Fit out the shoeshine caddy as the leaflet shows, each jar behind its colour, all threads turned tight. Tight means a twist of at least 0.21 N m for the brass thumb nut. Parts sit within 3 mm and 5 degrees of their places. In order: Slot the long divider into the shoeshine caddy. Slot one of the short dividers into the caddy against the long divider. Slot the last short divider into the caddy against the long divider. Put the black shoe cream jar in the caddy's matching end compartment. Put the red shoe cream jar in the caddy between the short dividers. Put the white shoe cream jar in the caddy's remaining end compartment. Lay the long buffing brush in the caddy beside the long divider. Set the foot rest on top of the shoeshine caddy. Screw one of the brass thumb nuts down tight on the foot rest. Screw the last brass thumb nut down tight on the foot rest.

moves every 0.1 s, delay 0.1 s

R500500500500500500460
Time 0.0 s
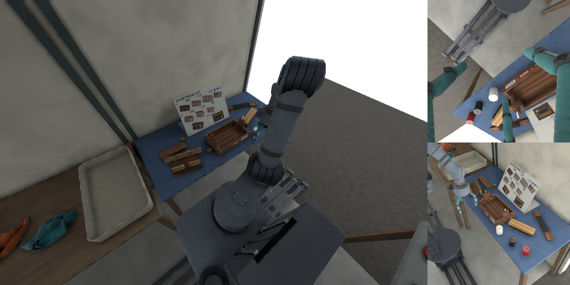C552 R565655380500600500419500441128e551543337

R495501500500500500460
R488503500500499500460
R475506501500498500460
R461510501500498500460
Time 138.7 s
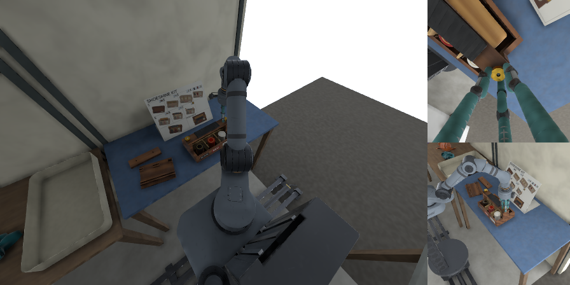C552 R514658424500600500451500587029e515559371

R500500499499554500500
R500500499500554500500
R499500499500554500500
R499500499500554500500
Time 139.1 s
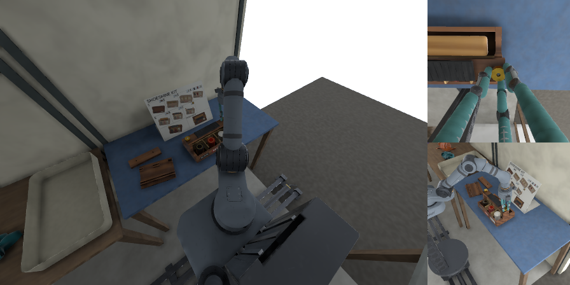C552 R514658424500600500529500596029e513559371

R499500499500554500500
R499500499500552500500
R499500499500542501500
R499500499500528501500
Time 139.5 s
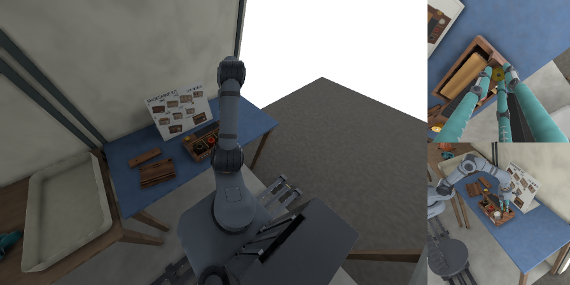C552 R514658424500600500587500549029e511559371

R499500499500514500500
R499500500499505500500
hold
hold
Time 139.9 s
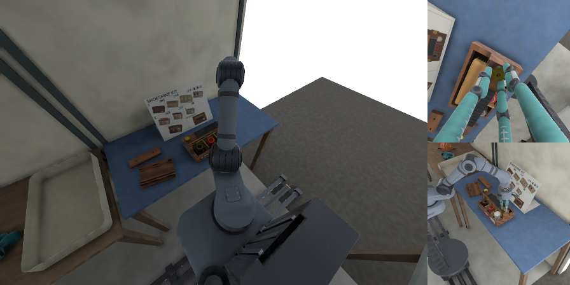C552 R514658424500600500595500532029e510559371

R499500499500497500510
R499500499500491500500e505498500
R499500500500474500500
R500500500500457501500
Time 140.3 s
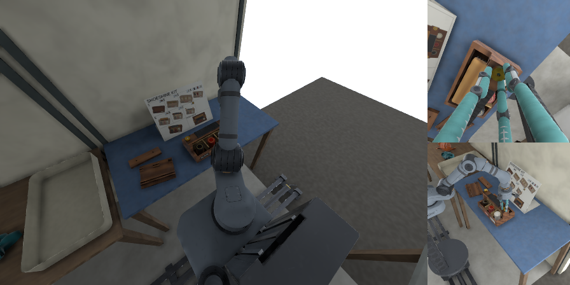C552 R514658424500600500591500541029e511559371

R499500500500449500500
R499500500500448500500
R500500500500448500500
R502500500500449500500
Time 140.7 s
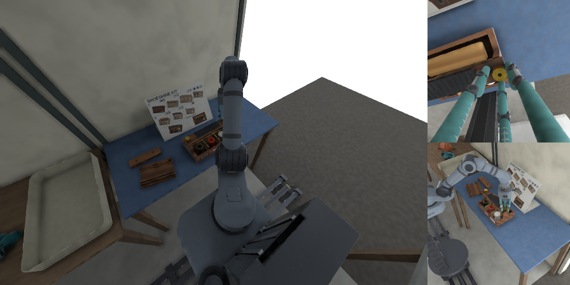C552 R514658424500600500540500592040e513559371

R501500500500448500500
R500500500500448500500
R500500500500448500500
R500500500500448501500
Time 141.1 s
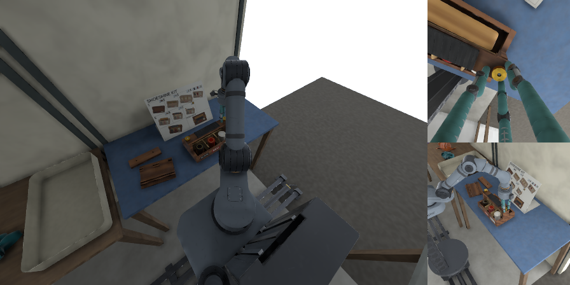C552 R514658424501600500465501594040e515559371

R500500500500448501500
R500500501500449500500
R500500501500448500500
R500500500500449500500
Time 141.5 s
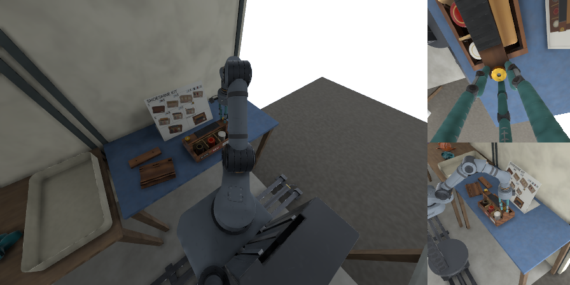C552 R514658424500600500409500542040e516559371

R500500499500449500500
R500500499500448500500
R500500500500448500500
R500500500500448500500
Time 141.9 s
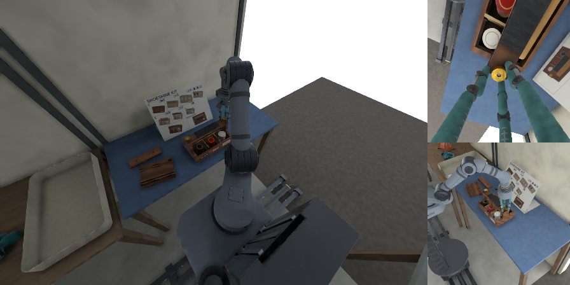C552 R514658424500600500405501467040e517559371

R500500500500448500500
R500500500500448500500
R500500500500449500500
R500500500500448500500
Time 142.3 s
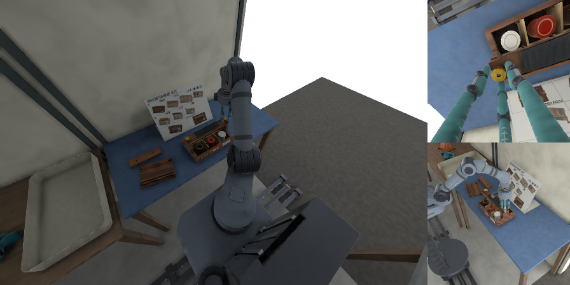C552 R514658424500600500455500411040e519560370

R500500500500448500500
R500500501500448500500
R500500501500448500500
R500500500500450500500
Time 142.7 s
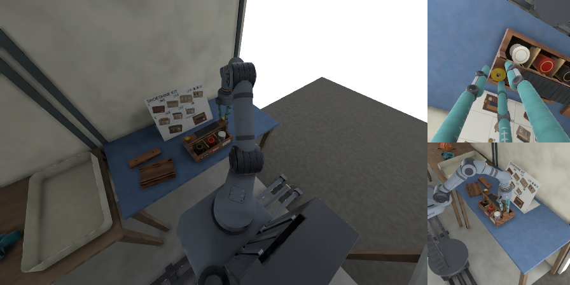C552 R514658424500600500529500404040e520560370

R500500499500459500500
R500500500500472500483
R500500500500489500500
R500501500500504500500
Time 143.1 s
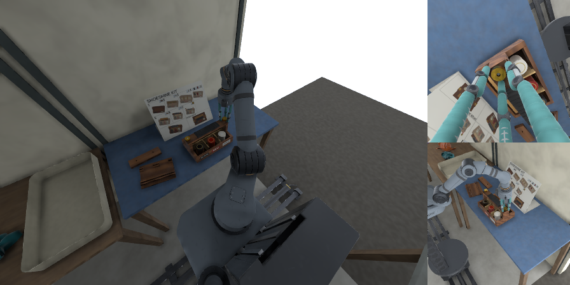C552 R514658424500600500573500432038e520561370

R500500500500525500500e502501499
R499500500500542500500
R499500500500551500500
R499500500500552500500
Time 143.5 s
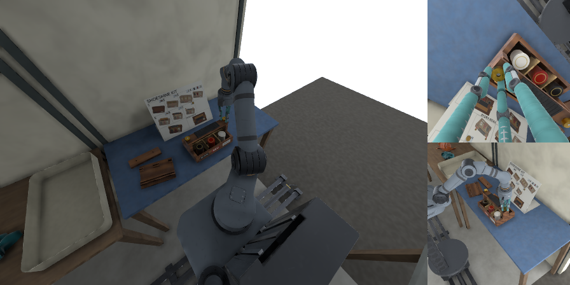C552 R514658424500600500539500408030e520561370

R500500500500553500500
R500500500500553500500
R500500500500552500500
R500500500500552501500
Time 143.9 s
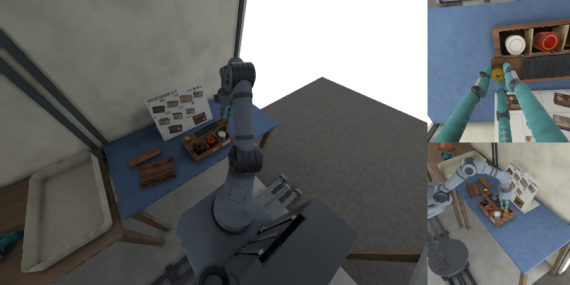C552 R514658424500600500463500407030e519560370

R500500500500551501500
R500500500500552500500
R500500500500552500500
R500500500500552500500
